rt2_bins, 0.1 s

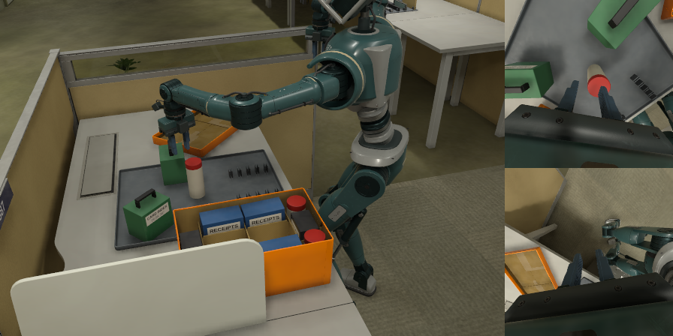R 274 -267 318, 1 0 -100, -100 0 -1, 26. L 495 432 201, 1 -3 -100, -38 -92 2, 38. Base. Camera -362 1485 949, 41 -74 -53, -89 -46 -4

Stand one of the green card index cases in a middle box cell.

0 128 128 128 128 128 128 195 145 115 128 130 128 110 172 128 128 128
